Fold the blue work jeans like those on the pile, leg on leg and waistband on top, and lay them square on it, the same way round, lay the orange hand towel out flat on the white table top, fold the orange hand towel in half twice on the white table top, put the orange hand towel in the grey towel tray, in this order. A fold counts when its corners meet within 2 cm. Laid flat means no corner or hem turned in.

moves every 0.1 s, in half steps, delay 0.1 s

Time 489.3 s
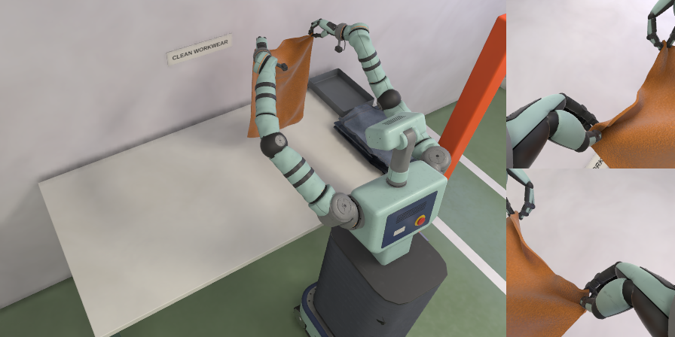C548 R560748652447574541441433545000t514537602i518548605m503546604e638786598 L508748621490574566511567426002t512466603i518452605m504451606e521764510

hold
hold
hold
hold
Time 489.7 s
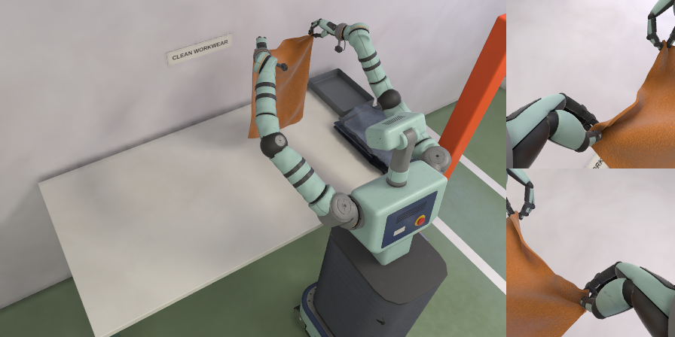C548 R560748652447574541441433545000t514537602i518548605m503546604e638786598 L508748621490574566511567426002t512466603i518452605m504451606e521764510

hold
hold
hold
hold
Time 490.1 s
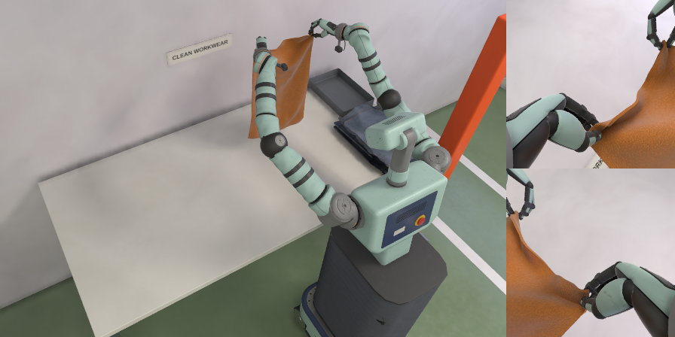C548 R560748652447574541441433545000t514537602i518548605m503546604e638786598 L508748621490574566511567426002t512466603i518452605m504451606e521764510

hold
L501496499
R499498501501502501500 L494498500503498500500
R490498507504502504500 L487498504506498500500
